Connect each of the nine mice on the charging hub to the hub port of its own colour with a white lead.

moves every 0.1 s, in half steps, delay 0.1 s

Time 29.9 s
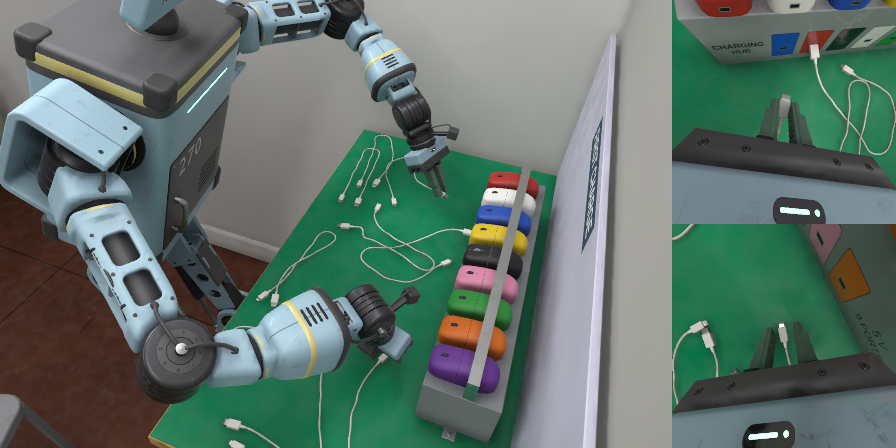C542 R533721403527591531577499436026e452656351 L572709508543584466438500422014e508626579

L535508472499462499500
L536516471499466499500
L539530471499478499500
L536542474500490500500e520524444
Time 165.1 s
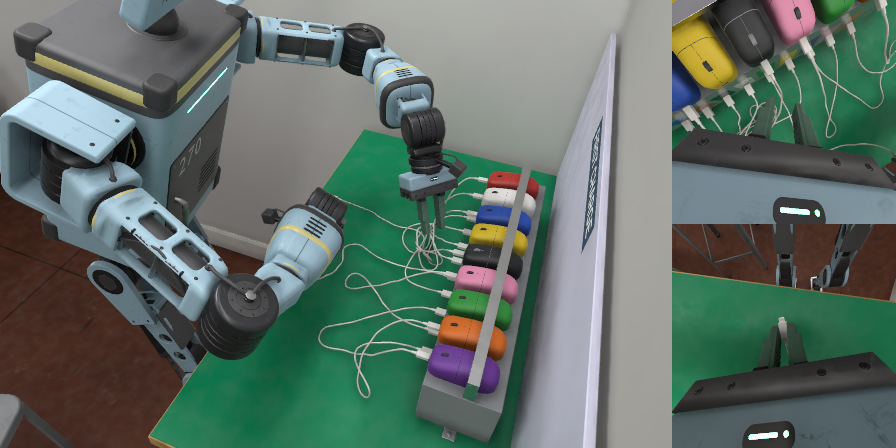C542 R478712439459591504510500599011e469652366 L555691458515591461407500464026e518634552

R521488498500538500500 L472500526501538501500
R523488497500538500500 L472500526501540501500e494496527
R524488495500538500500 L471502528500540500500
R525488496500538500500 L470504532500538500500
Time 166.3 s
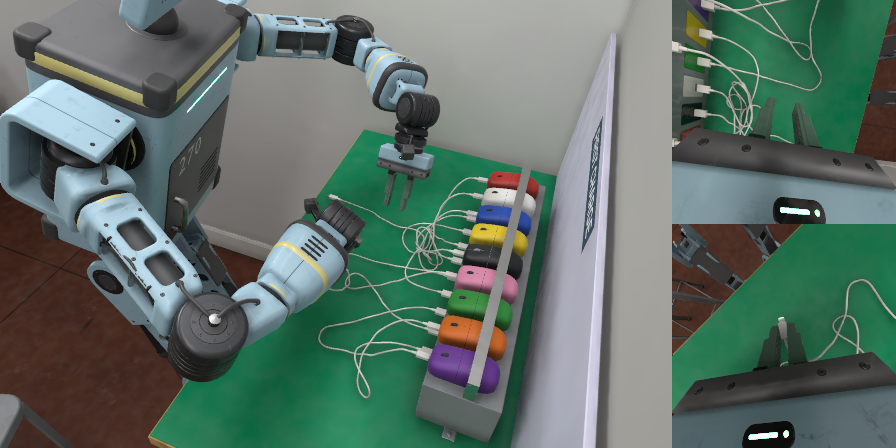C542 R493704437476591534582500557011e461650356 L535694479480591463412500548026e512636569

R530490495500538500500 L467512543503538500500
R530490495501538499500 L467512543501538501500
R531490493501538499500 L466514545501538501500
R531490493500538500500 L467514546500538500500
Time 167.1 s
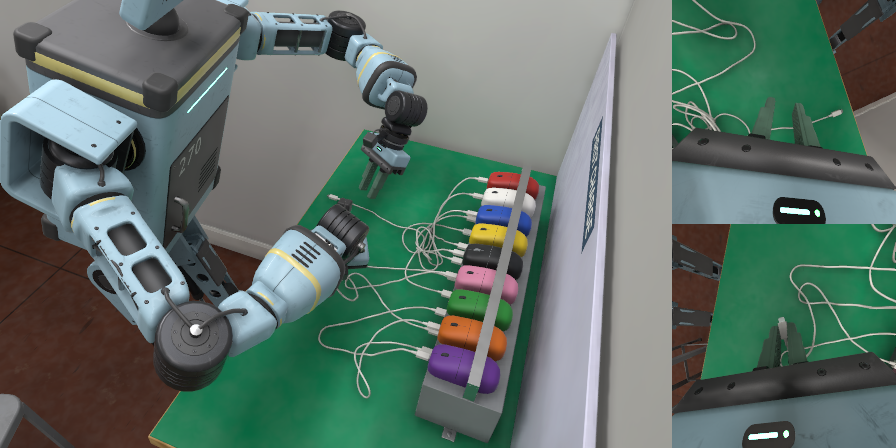C542 R506700434499591542600500504011e458649352 L521699498464591480453501588026e507637578

R531490493500538500500e498494496 L470518543500538500500
R529492492500538500500 L473520543501538499500
R529494492500538500500 L473522543503538500500
R532492492501538499500 L476522540500538500500e493498510
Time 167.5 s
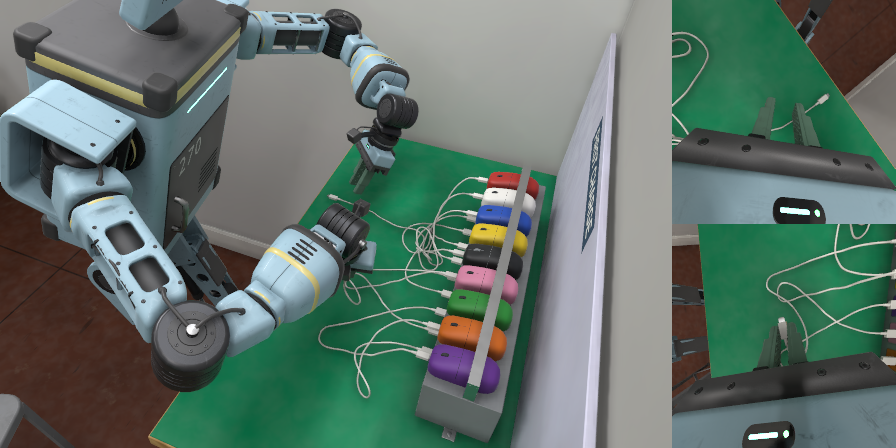C542 R513698432510591541597500475011e457648352 L515704508460591492480500598026e505638581

R531494491501538499500 L476522537500538500500
R529494492500538500500 L478524537500540500500
R529494492500538500500 L478526537501540501500
R529494492500538500500 L478530540501538501500
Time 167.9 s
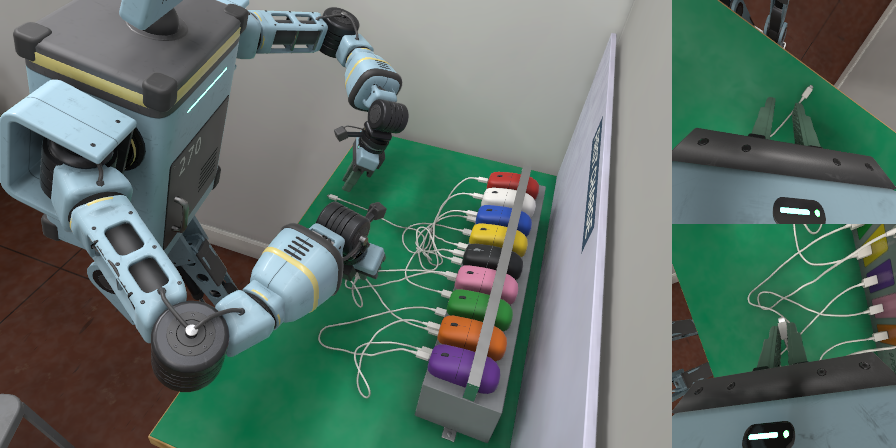C542 R520696431522591537586500449011e458648352 L509709516459591504510500600026e503638583

R529496489500538500500 L480534539501536499500
R529496489499538499500 L481542534501532499500
R528496491499538499500 L484548529500524500500
R527496492500538500500 L489540517500514500500
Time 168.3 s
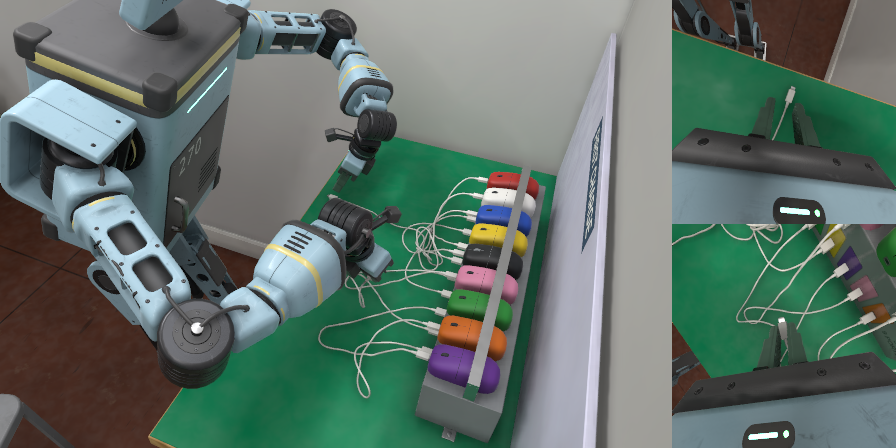C542 R526695429531590529568500427011e460649354 L505717524462591514534500594026e501641585

R528496491500540500500e514496511 L495528509
R528496491500540500500 L499514501
R525496491500538500500 L500506500
R525498491500538500500
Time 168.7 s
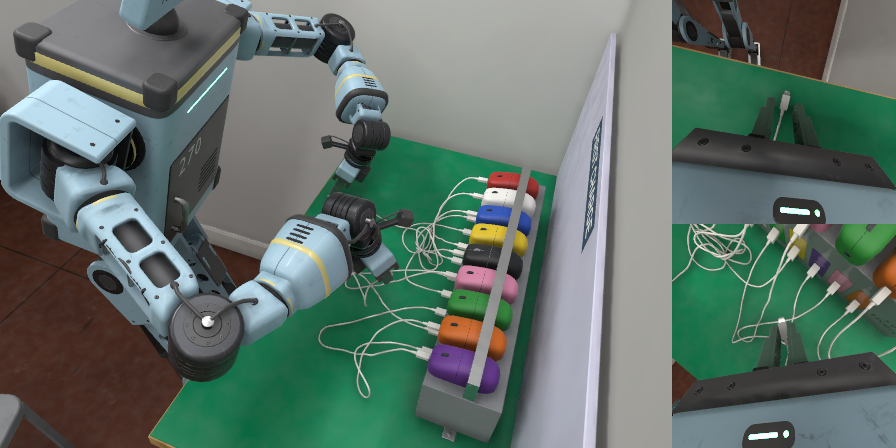C542 R532694427538591519544500410011e463649357 L504722526463591515538500593026e501643584

R525498491500538500500
R525498491500538500500
R524498489499538499500
R522498491499538499500
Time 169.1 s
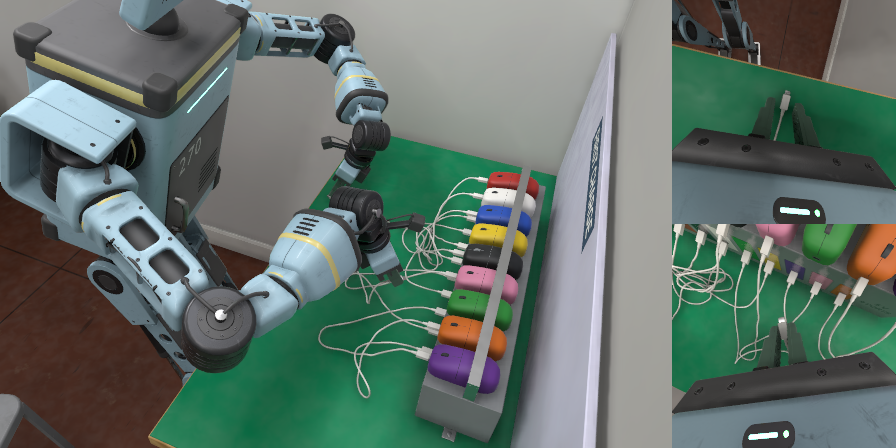C542 R537694425542590507517500401011e466650362 L504722526463591515538500593026e501643584

R522500491500538500500
R524500489500538500500
R525500491500538500500
R528502491500538500500e522496529
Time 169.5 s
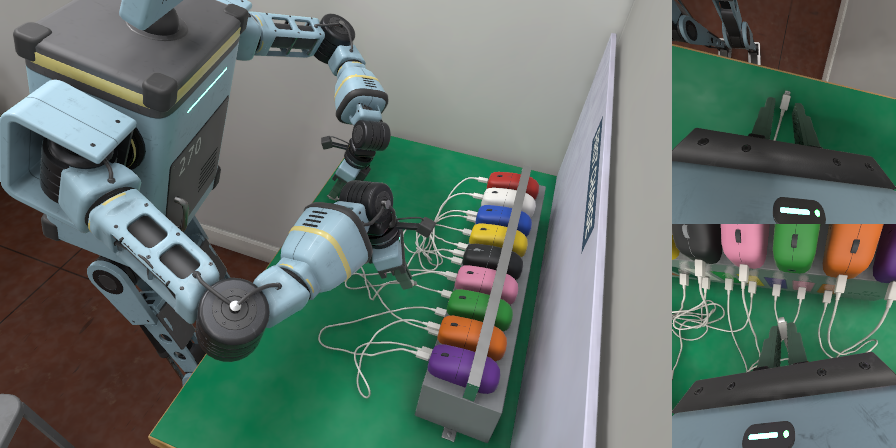C542 R542694423542590495488500401011e470651368 L504722526463591515538500593026e501643584

R532504489499536499500
R538508486499530499500
R541514486500520500500
R534514488500510500500
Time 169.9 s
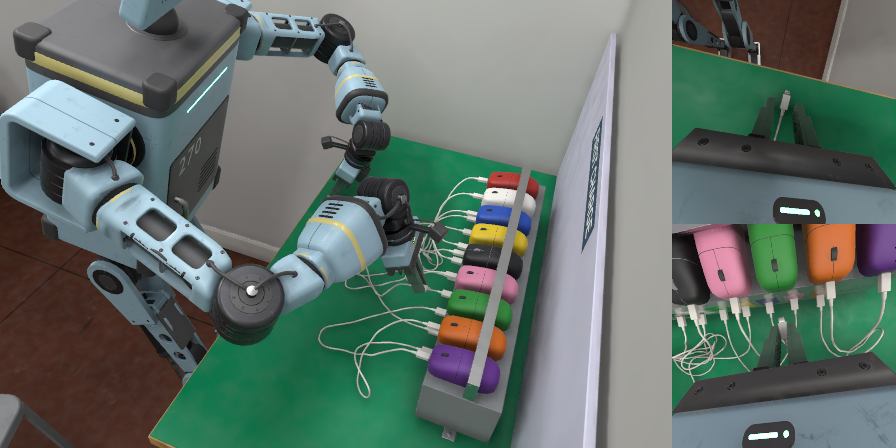C542 R550695420540590485465500407011e475651374 L504722526463591515538500593026e501643584

R522514491
hold
R501504499
hold
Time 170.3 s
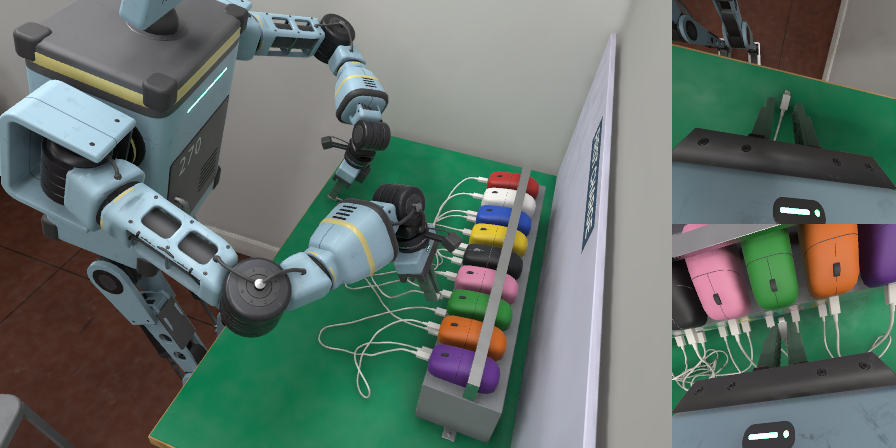C542 R554698419540590483462500407011e476651376 L504722526463591515538500593026e501643584

hold
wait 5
R507500496500502500500 L500508503500504500497
R515502492 L499516504500506500500
R517500494 L499520504500506500500
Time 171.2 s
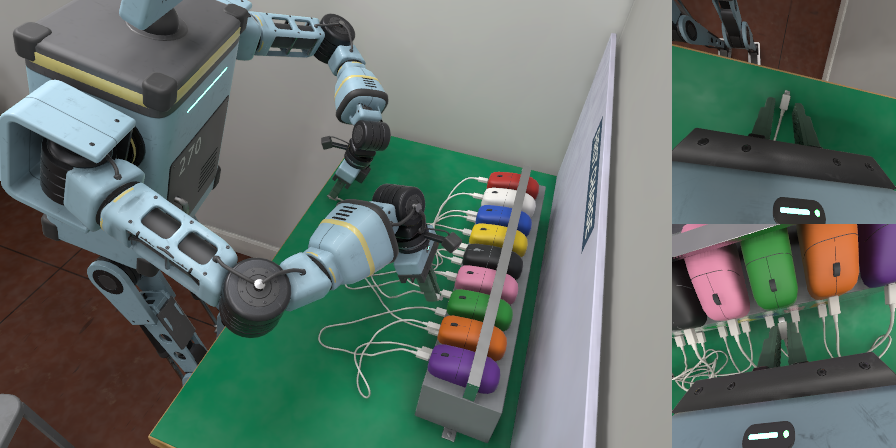C542 R555698418539590483461500408011e476651376 L504723526463591516539500592023e501643584

R515500495 L499518504
R515500495 L499516501
R514498494 L500512500
R517500491
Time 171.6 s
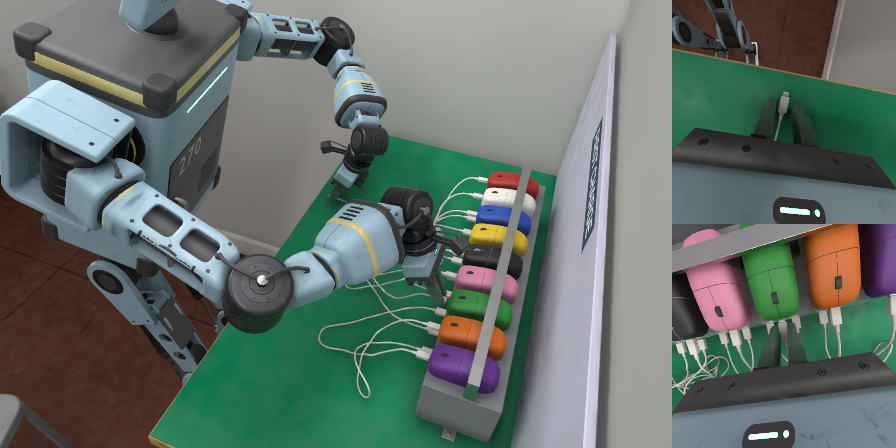C542 R557698417539591483461500408011e477651378 L503727526463591517541500591023e501645584

R521500490 L503502500500500500477
R521500490
R525500488 L501502499
R527500487
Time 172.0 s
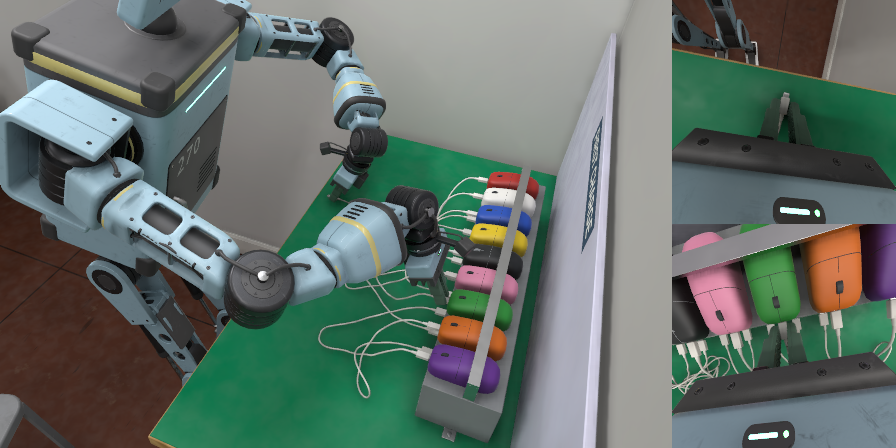C542 R558698417537591484462499408011e477650379 L503727527464592517541500591011e501645583

R525500488
R511500494
R499500499
R496500502
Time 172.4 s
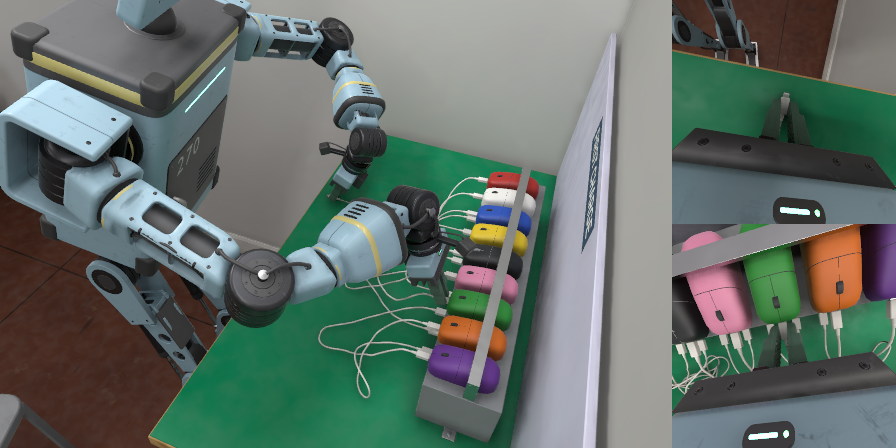C542 R558698417538591484462499408011e477651378 L503727527463591517541500591011e501645583

hold
hold
R497498500500500500516 L501488499500498500500
R496496502 L504472496500494500500e504482504
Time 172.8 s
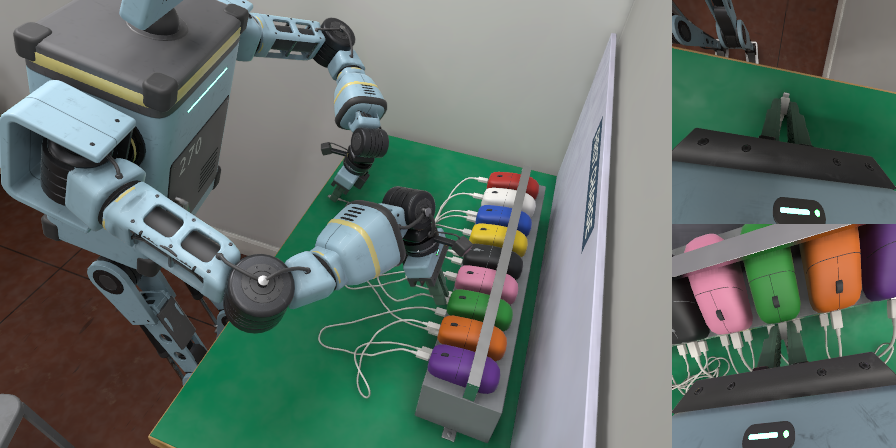C542 R558698417540590483461500408012e477651377 L504727526463591517541500591011e501645584

R490486502e500490492 L510458487500482500500
R482474505e498486484 L514454480499470501500
R463452504498502496500e491484472 L518458475499464501500
R443438502497502492500 L516468477500464500500
